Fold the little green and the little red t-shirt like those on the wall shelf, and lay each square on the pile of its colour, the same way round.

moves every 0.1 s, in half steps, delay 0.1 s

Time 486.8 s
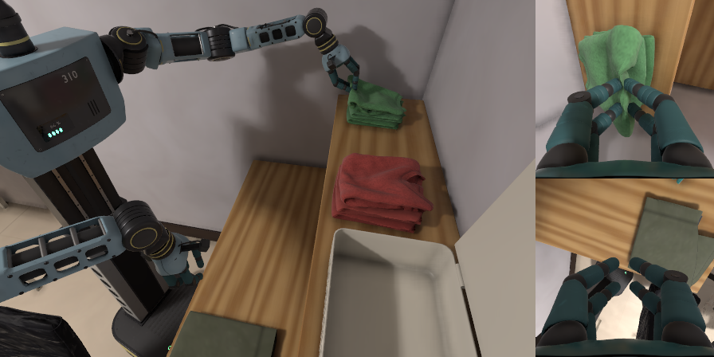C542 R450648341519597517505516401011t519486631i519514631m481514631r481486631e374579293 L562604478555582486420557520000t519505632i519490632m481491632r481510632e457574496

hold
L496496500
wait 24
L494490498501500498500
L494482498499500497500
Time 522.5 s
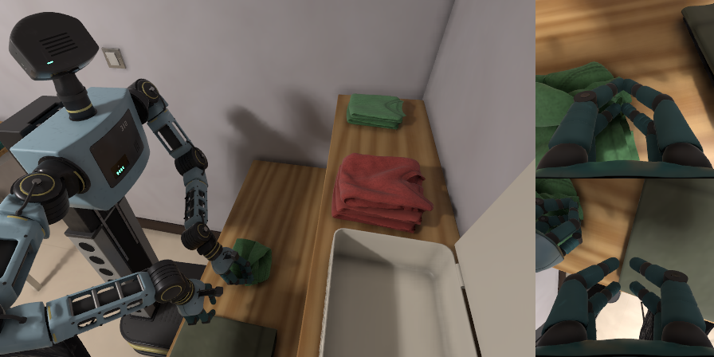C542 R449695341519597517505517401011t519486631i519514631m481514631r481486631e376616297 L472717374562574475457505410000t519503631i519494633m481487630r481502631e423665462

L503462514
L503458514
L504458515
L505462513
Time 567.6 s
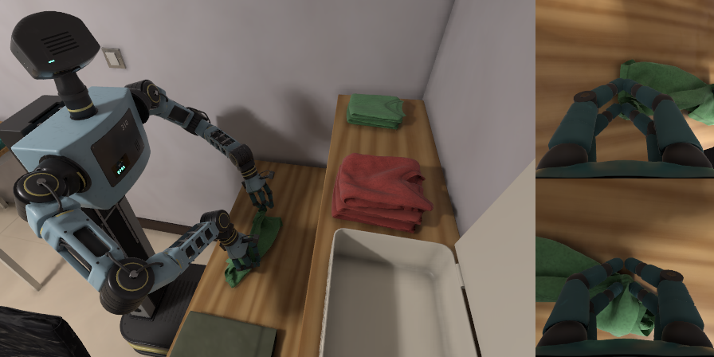C542 R478715388543590493486500401015t519484630i519515630m481517630r481484630e419640328 L489709446539585464470475408000t519503631i519494633m481488630r481502631e415659521

Rm500505501r500495501
Rt500499500m500501500
Rr500501500
Rm500499500
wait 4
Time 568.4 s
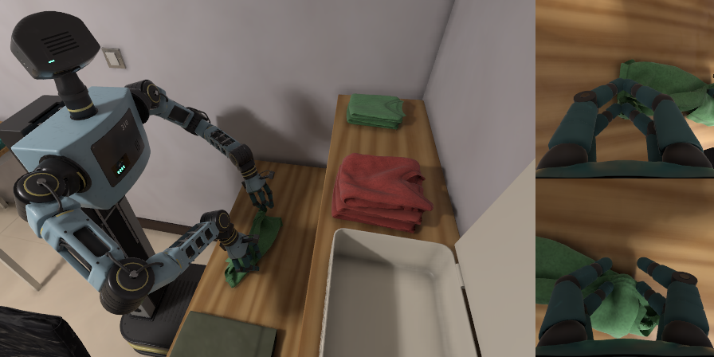C542 R478715388543590493486500401030t519477631i519523631m481523631r481476631e419640328 L489709446539585464470475408000t519503631i519494633m481488630r481502631e415659521

hold
R498498499
R498494499
R497488501
R497478501
R496470500
R496462500
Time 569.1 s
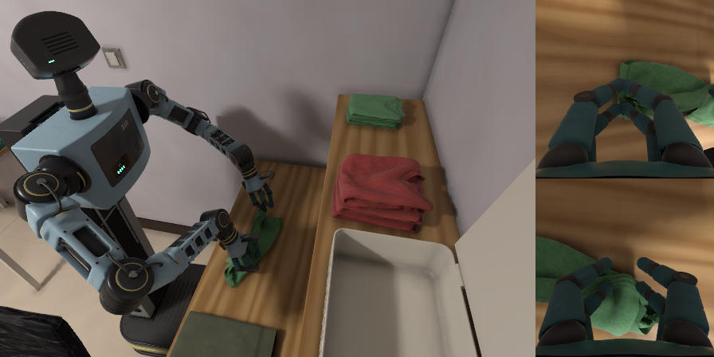C542 R478713388544590493486500401030t519477631i519523631m481523631r481476631e419639328 L489709446539585464470475408000t519503631i519494633m481488630r481502631e415659521

R496458500
R496460500
R496464500
R492474503500498500500
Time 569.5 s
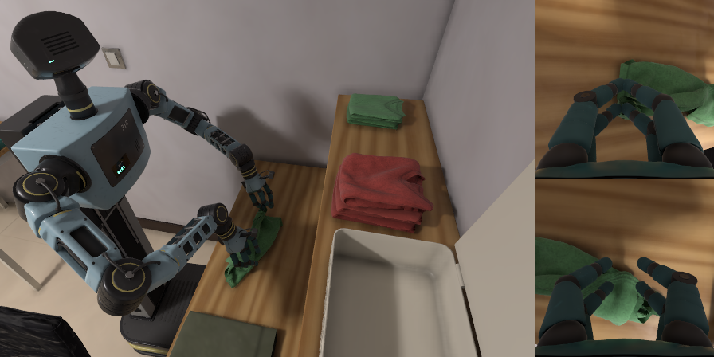C542 R477706388544590493486500401030t519477631i519523631m481523631r481476631e419636326 L489709446539585464470475408000t519503631i519494633m481488630r481502631e415659521

R489482506499496502500
R483488514501494503500
R478490521500490504500
R472492529499486506500
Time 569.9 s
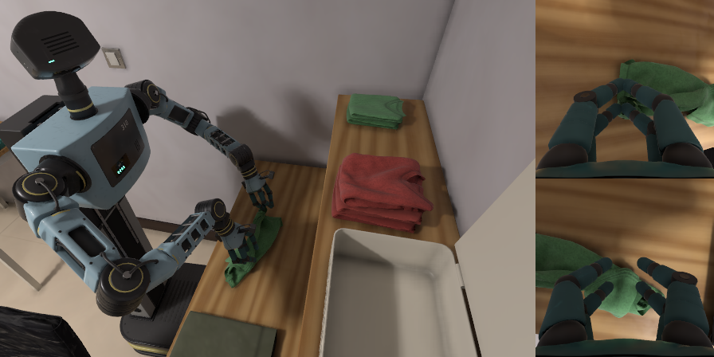C542 R475703389543590495488500401030t519477631i519523631m481523631r481476631e419636326 L489709446539585464470475408000t519503631i519494633m481488630r481502631e415659521

R465494535500482509500
R464496539500482509500
R463496541500480509500
R464496539500480509500
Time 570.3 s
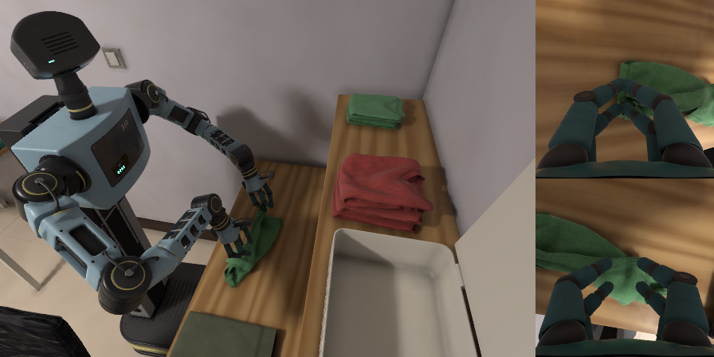C542 R470703395539592499498499400030t519477631i519523631m481523631r481476631e420636327 L489709446539585464470475408000t519503631i519494633m481488630r481502631e415659521

R465496535501482507500
R472498529499486506500
R477498523500490504500
R485498515501492503500
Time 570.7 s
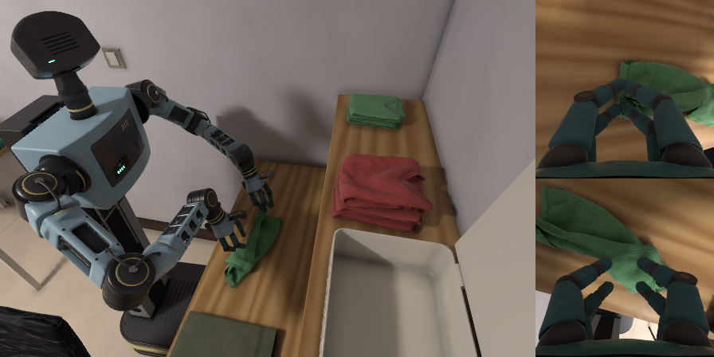C542 R465702401535594502508499400030t519477631i519523631m481523631r481476631e422636329 L489709446539585464470475408000t519503631i519494633m481488630r481502631e415659521

hold
R497500503
hold
hold
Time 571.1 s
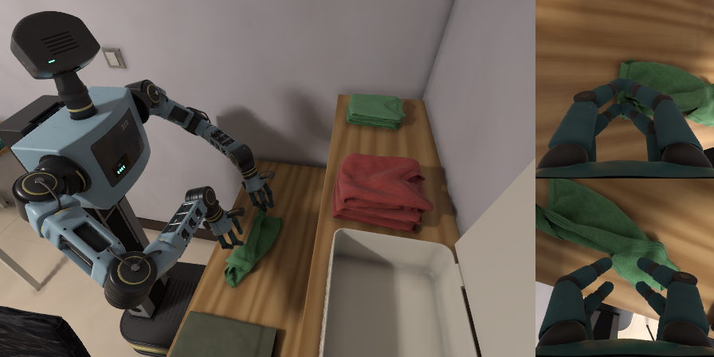C542 R463702403534594504510500401030t519477631i519523631m481523631r481476631e422636329 L489709446539585464470475408000t519503631i519494633m481488630r481502631e415659521

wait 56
R496500498499504502500
R494500499500506504500
R492502499501512507500
R489502500504516511500
